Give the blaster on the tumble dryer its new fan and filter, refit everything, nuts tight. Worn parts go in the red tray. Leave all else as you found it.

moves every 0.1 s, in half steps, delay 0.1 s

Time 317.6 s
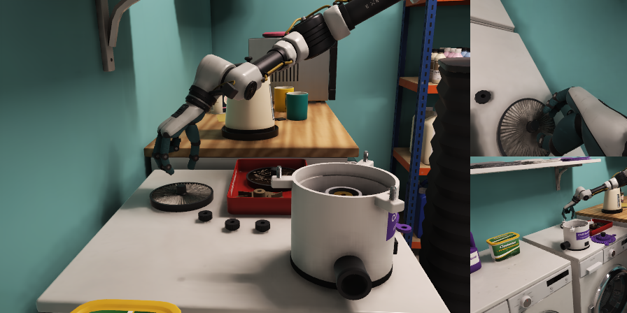C517 R466572468500600500412500452036t515522624i524572625m507573626r490540566l478539560e550504529

hold
R504496498
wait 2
R504512496
R503528492
R505542492
R503540494
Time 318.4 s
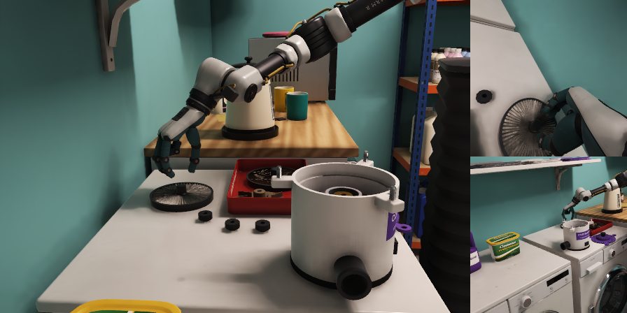C517 R466576467500600500412500452036t515522624i524572625m507573626r490540566l478539560e552510525

R504536498
R504524498t500505500i500496500m500494499
R504514500m500494499
Ri500496500m500495500
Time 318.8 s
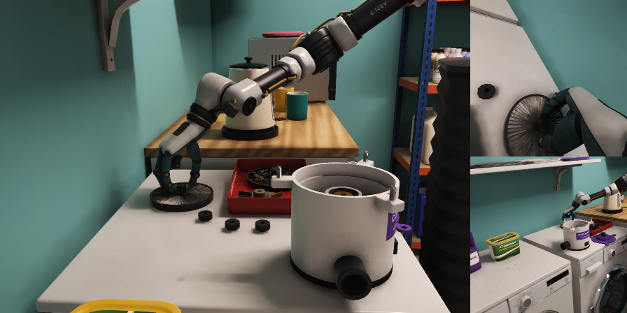C517 R466582466500600500412500452031t515524624i524570625m507569625r490540566l478539560e554514521

Rt500504500i500496500m500496500
Ri500496500m500496500
Rt500503500i500496500m500495500
Rt500504500i500496500m500496500
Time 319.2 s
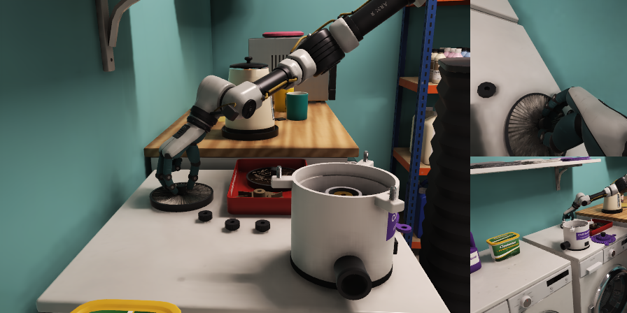C517 R466583466500600500412500452021t515528624i524565625m507564625r490540566l478539560e554514521

Ri500496500m500498500
Rt500499500i500496500m500501500
Ri500496500
Rt500507498i499499499m500496498r500500499l500500499
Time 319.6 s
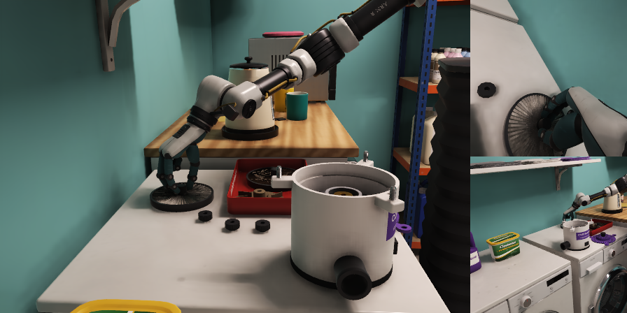C517 R466583466500600500412500452019t515528625i524561625m507563625r490540566l478539560e554514521

Rt501514497i499498499m499494498r500500497l501500497
Rt501510498i500499499m499496499
Rt501510498i500497499m500495499r500500497l501501497
R504490500t501511497i499495498m500493498r500500497l501500497
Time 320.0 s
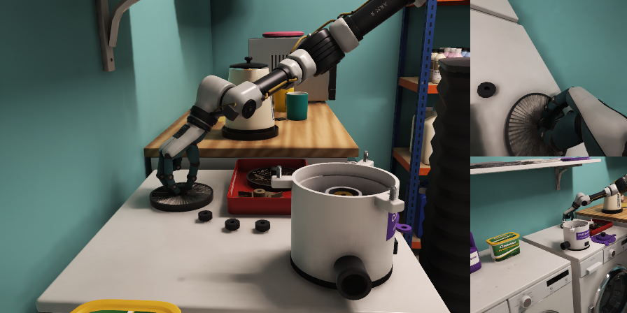C517 R466583466500600500412500452016t515531624i524561625m506562625r490540564l479539557e554514521

R504482500r500500497l500500498
R509464493t500512496i499494498r500500497l500500498
R520444478t500513496m500493497r500500497l500500498
R538426460l500501498
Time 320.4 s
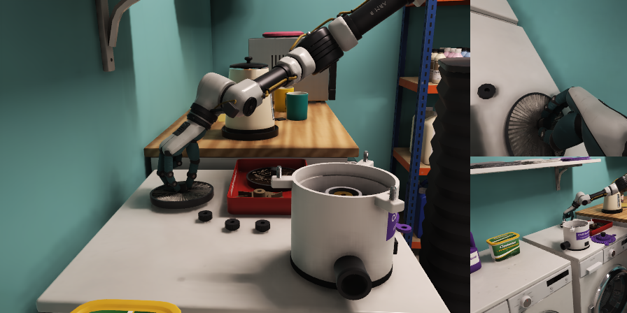C517 R467579466500600500412500452015t516531624i524561625m506562625r490540560l479540554e553511524

R556420445m500492497r500501498l500501498
R567420434t501515495i499493498m499491496r500501498l500501498
R572422427500500498500t501517495
R574428425r499501499l500501499
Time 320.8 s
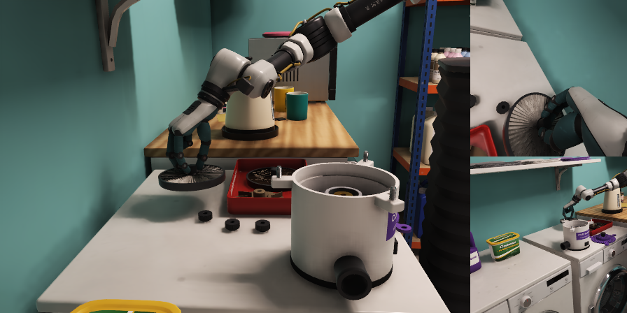C517 R477565455499600500412499452015t516531624i524561625m506562625r490541557l478541552e550505529

R576430423m500491496
R576436423i498492498r500501499
R578436421
R580442422
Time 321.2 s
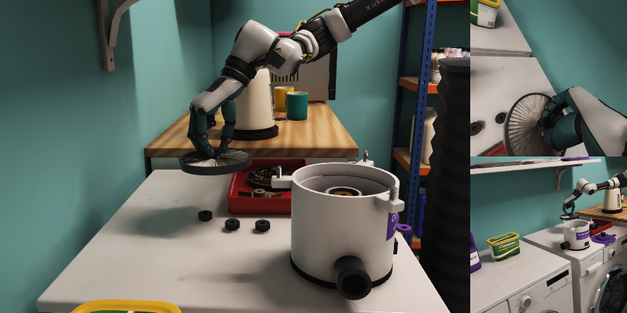C517 R491553441500600500412500452015t516532624i524561625m506562625r490542556l478542551e552511522

R582444420r499502499
R584448420
R584450420
R586454420
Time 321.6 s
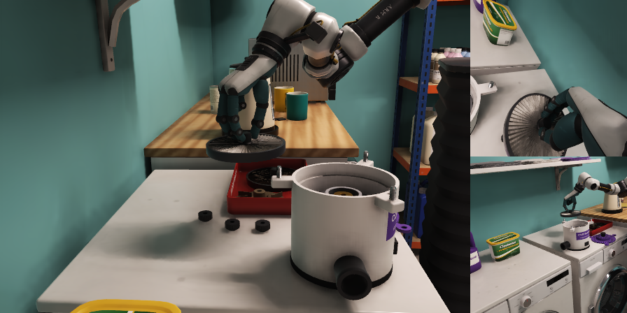C517 R506542425500600500412500452015t515531624i523560625m506562625r490543556l478542551e562525502

R586458420
R590462419
R590468419
R588478422
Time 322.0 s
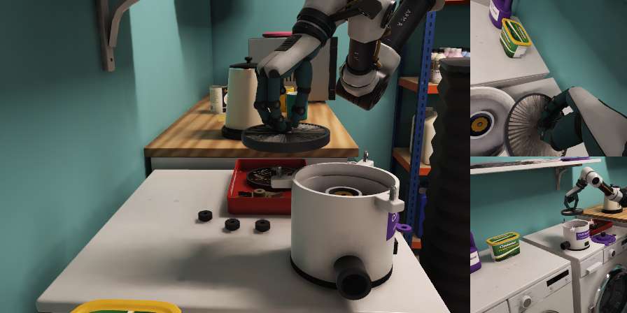C517 R522535410500600500412500452015t515531624i523560625m506562625r489543556l478542551e578532476

R581490430
R566506446
R544520464
R524530482
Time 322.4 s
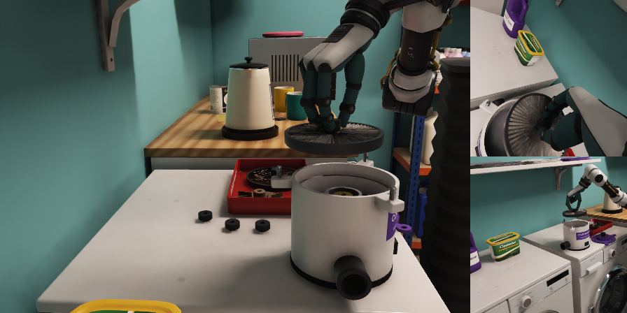C517 R536535397500600500412500452015t515531624i523560625m506562625r489543556l478542551e593533463

R511532493
R504524500
Rt500516495
R504500502
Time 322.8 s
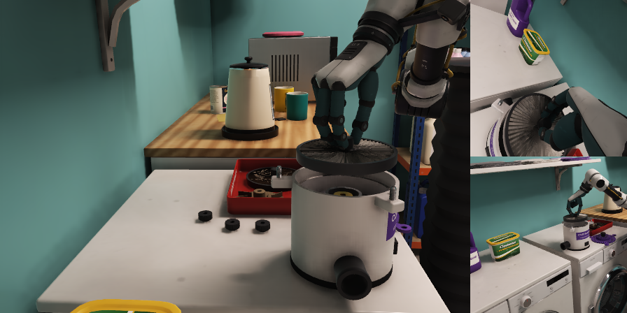C517 R538540395500600500412500452015t515531624i523560625m506562625r489543556l478542551e595534464

hold
R504496500
hold
R502500500
R502506502
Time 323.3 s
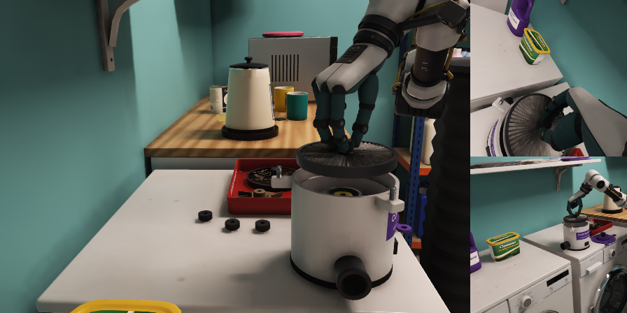C517 R538541395500600500412500452015t515531624i523560625m506562625r489543556l478542551e595535464

R502510502
R502510502
R502508500
R504510500
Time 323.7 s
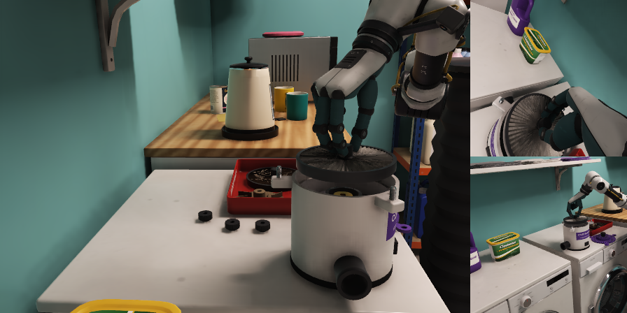C517 R538543395500600500412500452015t515531624i523560625m506562625r489543556l478542551e596535465

R504508500
R504510502
R502508502
R502510502
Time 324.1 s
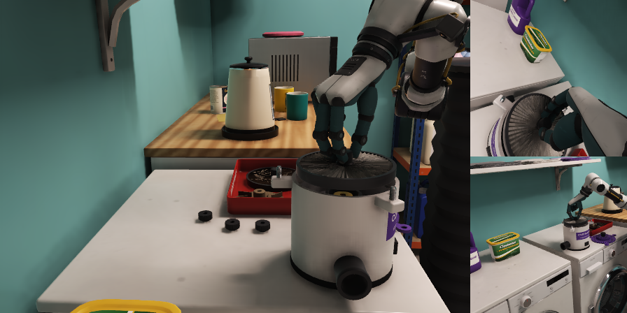C517 R538545395500600500412500452015t515531624i523560625m506562625r489543556l478542551e596536466

R502508500
R504508500
R504508500
R504510502
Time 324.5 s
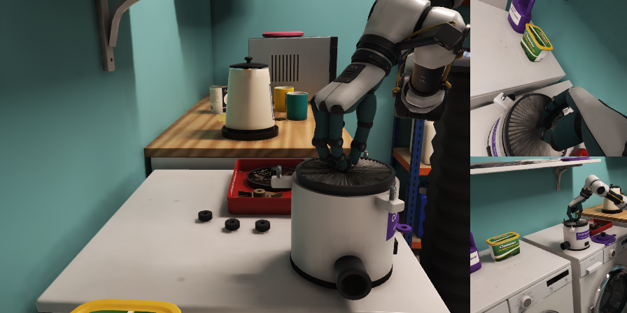C517 R538548395500600500412500452015t515531624i523560625m506562625r489543556l478542551e597537467

R502510502
R502510502
R502508500
R504508500
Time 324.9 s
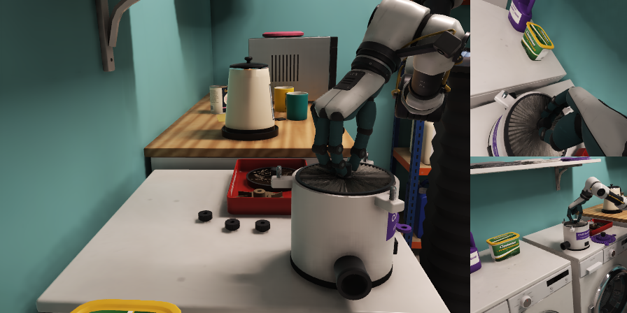C517 R538551395500600500412500452015t515531624i523560625m506562625r489543556l478542551e597537468

R504508500
R504508502
R502504502
R502496502
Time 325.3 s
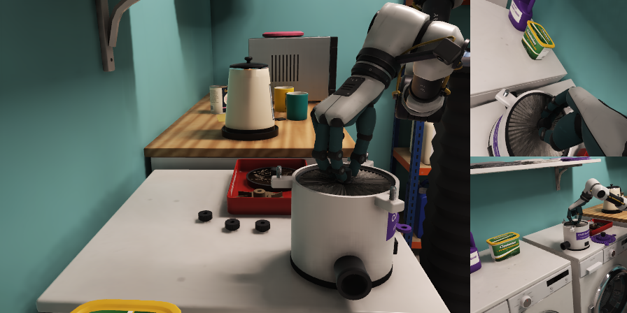C517 R538552395500600500412500452014t515531624i523560625m506561625r489543556l478542551e597538469

hold
hold
hold
R504496500
